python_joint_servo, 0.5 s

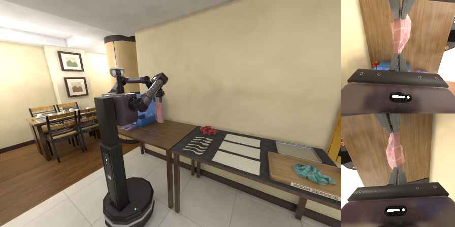R joints 136 16 -118 84 -69 36 72, 558 -54 387, 20 11 -97, 98 -8 20, 4. L joints 133 17 -116 82 -71 36 61, 563 50 387, 19 -14 -97, -98 9 -20, 3. Torso joints 749. Base. Camera -658 -1016 656, 80 54 -26, 55 -83 -3
right.servo_j([2.367, 0.285, -2.053, 1.470, -1.212, 0.630, 1.264])
right.gripper.move(0.004)
left.servo_j([2.327, 0.289, -2.017, 1.428, -1.240, 0.627, 1.065])
left.gripper.move(0.003)
torso.move(0.749)
base.move(0.000, 0.000, 0.000)

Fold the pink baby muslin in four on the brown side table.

right.servo_j([2.384, 0.252, -2.080, 1.392, -1.207, 0.685, 1.146])
right.gripper.move(0.000)
left.servo_j([2.367, 0.270, -2.044, 1.400, -1.244, 0.659, 1.133])
left.gripper.move(0.005)
